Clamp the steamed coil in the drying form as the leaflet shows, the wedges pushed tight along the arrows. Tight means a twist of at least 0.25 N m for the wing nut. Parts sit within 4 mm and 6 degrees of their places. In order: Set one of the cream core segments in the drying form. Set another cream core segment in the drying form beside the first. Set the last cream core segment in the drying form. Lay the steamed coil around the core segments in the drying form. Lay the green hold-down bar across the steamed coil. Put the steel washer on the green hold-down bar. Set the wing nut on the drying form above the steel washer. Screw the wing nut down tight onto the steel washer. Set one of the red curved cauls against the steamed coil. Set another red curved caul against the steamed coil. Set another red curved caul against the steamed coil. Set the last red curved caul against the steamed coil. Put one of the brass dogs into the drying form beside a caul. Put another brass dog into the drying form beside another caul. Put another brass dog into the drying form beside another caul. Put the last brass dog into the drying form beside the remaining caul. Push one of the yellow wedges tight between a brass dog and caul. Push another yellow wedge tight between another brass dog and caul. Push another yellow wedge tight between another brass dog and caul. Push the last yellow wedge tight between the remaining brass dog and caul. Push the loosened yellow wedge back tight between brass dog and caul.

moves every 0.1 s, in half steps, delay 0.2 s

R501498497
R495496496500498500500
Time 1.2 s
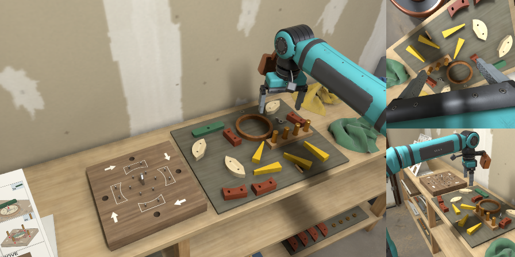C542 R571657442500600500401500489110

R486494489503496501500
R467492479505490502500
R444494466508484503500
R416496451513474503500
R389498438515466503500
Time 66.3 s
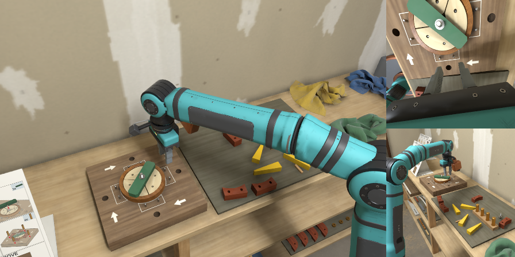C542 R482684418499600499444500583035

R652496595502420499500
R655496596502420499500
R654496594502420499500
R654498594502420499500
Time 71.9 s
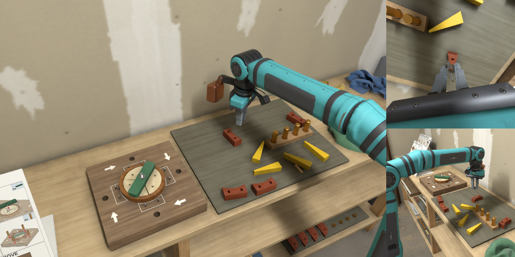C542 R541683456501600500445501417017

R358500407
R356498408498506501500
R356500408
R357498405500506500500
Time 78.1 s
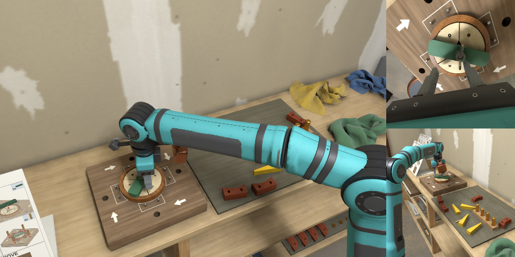C542 R468690398499600500482500598056

R483498471500428500500
R471496488500430500500
R465498511500430500500
R466498531500430500500
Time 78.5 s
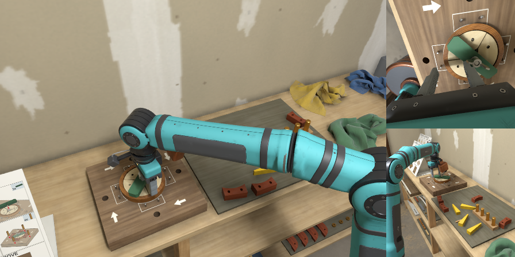C542 R467690392500600500444500583056

R478498549500428500500
R489498562500428500500
R506498569501428502500
R521498568501430502500
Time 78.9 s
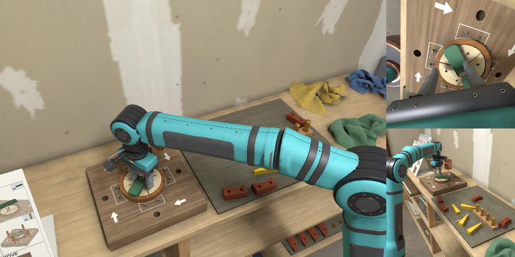C542 R462690397500600500415500553055

R540496560501430502500
R551496546503430501500
R555496528502430499500
R552496509502430499500
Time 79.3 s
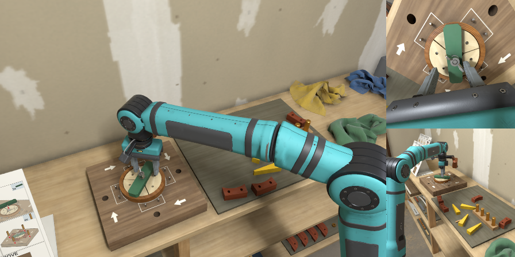C542 R465690408500600499401500515056

R543498491500430500500
R529498478500430500500
R509498466500428500500
R488498463500428500500
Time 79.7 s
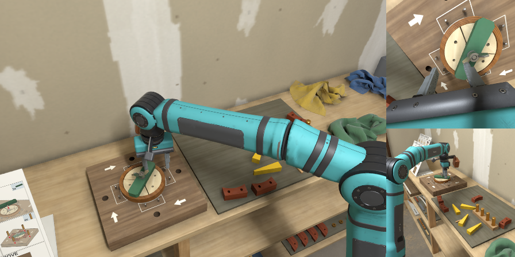C542 R472690411500600500402500479056

R468498469500428500500
R451498478500430500500
R439498495500430500500
R433498510500428500500
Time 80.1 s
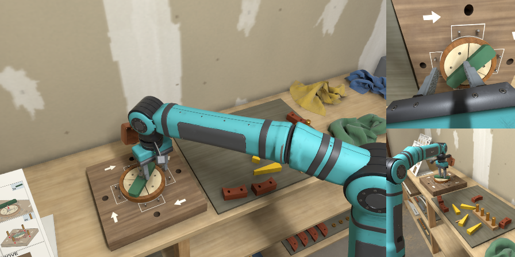C542 R472690406500600500419500441055

R438498528500428500500
R445498542498430501500
R460498552498430501500
R477498557499430503500
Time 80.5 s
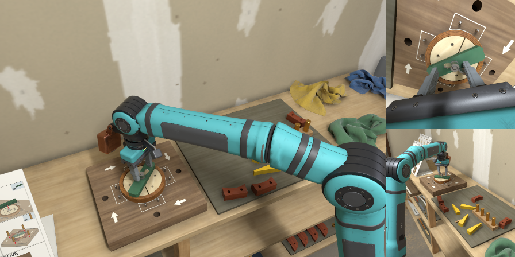C542 R460690407501600500454501411055

R497498551501430502500
R513496543501430502500
R526496525500430500500
R533496508500428500500
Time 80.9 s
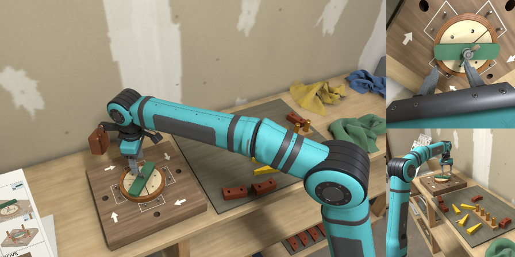C542 R456691416500600500493500400056

R534498483500428500500
R528496463503428501500
R515498445502430499500
R499498437500430500500
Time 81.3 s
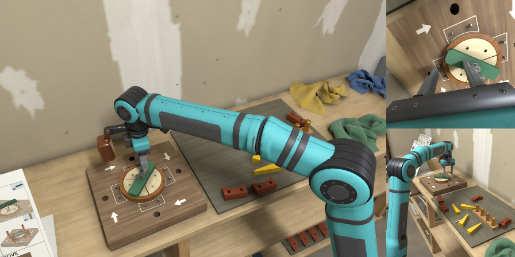C542 R461691417500600500534500406055

R480498436499430498500
R463496438500428500500
R449496450500428500500
R441496460500430500500
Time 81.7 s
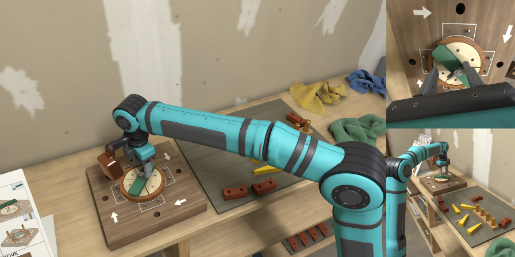C542 R460691408500600500569500427055

R441498481498430501500
R445498499498430501500
R458498515498430501500
R473498525500430500500
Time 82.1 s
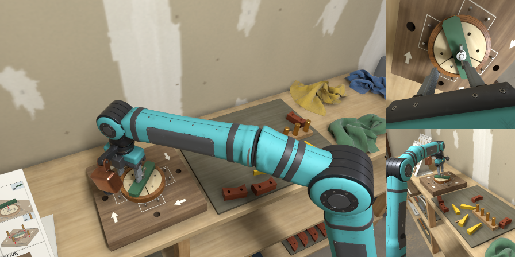C542 R452691402500600501590500457056

R495498530500430500500
R516498528500430500500
R537498519500428500500
R551496507500428500500
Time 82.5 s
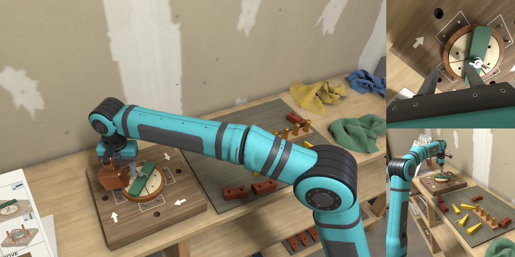C542 R446691406500600500600500501056

R560496489503428501500
R562496472503430501500
R557498453502430499500
R545496443500432500500
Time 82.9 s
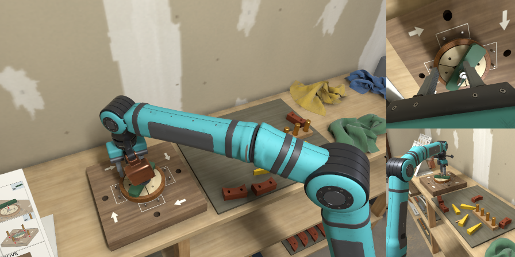C542 R454691407500600500591500542055

R529498447499444498500
R515498459499460498500
R506498481499478498500
R501500502500490500500
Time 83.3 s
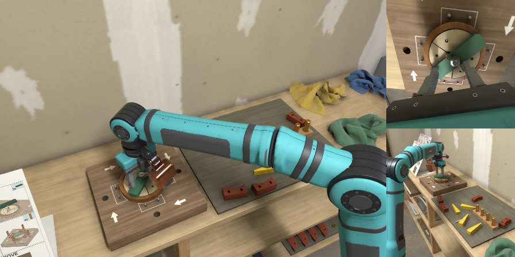C542 R460691400499600500572500570056

R500502522
R499502537
R500502536
R501500529
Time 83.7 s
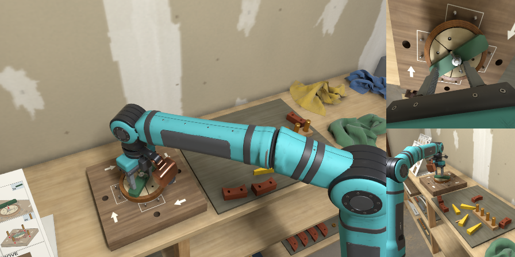C542 R461692399500600500564500577055

R501500515
R501498506500500500460
R500498500500500500460
R502496499500500500460
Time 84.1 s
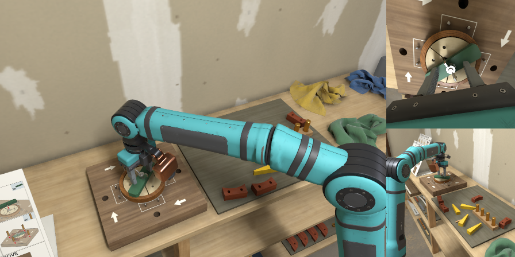C542 R461692404500600500565500576055

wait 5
R504496498
hold
hold
R504496498500508500500
R504496498500518500500
R504496498500538500500
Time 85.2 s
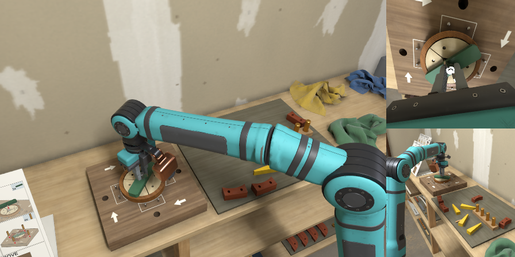C542 R460692404500600500565500576017

R504496498500558500500
R502496499500580500500
R502496499500596500500
R502496499500608500500
